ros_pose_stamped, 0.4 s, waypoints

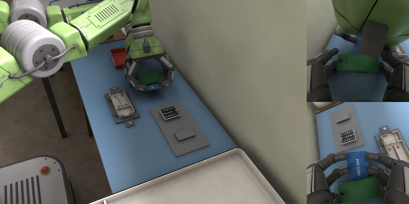R 568 -104 35, 0 -56 -83, -96 23 -16, 39, tips 18 -30 131, 18 25 131, -18 27 130, -18 -27 131. L 588 -31 30, 0 -87 -49, -100 0 -1, 91, tips 18 53 146, 18 -54 146, -18 -61 146, -18 61 145. Base. Camera 332 -585 513, 32 63 -71, 92 -40 5
right_pose: {position: {x: 0.5680, y: -0.1038, z: 0.0353}, orientation: {x: 0.572, y: -0.765, z: 0.237, w: 0.176}}
right_gripper: {position: 0.0387}
right_thumb: {thumb_x: 0.0185, thumb_y: -0.0298, thumb_z: 0.1315}
right_index: {index_x: 0.0184, index_y: 0.0249, index_z: 0.1309}
right_middle: {middle_x: -0.0184, middle_y: 0.0274, middle_z: 0.1303}
right_ring: {ring_x: -0.0184, ring_y: -0.0266, ring_z: 0.1308}
left_pose: {position: {x: 0.5883, y: -0.0312, z: 0.0301}, orientation: {x: 0.608, y: -0.611, z: 0.360, w: 0.357}}
left_gripper: {position: 0.0914}
left_thumb: {thumb_x: 0.0184, thumb_y: 0.0533, thumb_z: 0.1460}
left_index: {index_x: 0.0184, index_y: -0.0541, index_z: 0.1463}
left_middle: {middle_x: -0.0184, middle_y: -0.0608, middle_z: 0.1456}
left_ring: {ring_x: -0.0184, ring_y: 0.0613, ring_z: 0.1454}
base: {forward: 0.0000, left: 0.0000, turn_left: 0.000}

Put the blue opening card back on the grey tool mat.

right_pose: {position: {x: 0.5679, y: -0.1205, z: 0.0341}, orientation: {x: 0.569, y: -0.791, z: 0.181, w: 0.134}}
right_gripper: {position: 0.0243}
right_thumb: {thumb_x: 0.0184, thumb_y: -0.0258, thumb_z: 0.1296}
right_index: {index_x: 0.0184, index_y: 0.0198, index_z: 0.1284}
right_middle: {middle_x: -0.0184, middle_y: 0.0199, middle_z: 0.1283}
right_ring: {ring_x: -0.0184, ring_y: -0.0204, ring_z: 0.1288}
left_pose: {position: {x: 0.5884, y: -0.0314, z: 0.0300}, orientation: {x: 0.608, y: -0.610, z: 0.360, w: 0.357}}
left_gripper: {position: 0.0924}
left_thumb: {thumb_x: 0.0184, thumb_y: 0.0544, thumb_z: 0.1461}
left_index: {index_x: 0.0184, index_y: -0.0535, index_z: 0.1467}
left_middle: {middle_x: -0.0184, middle_y: -0.0138, middle_z: 0.1416}
left_ring: {ring_x: -0.0184, ring_y: 0.0135, ring_z: 0.1414}
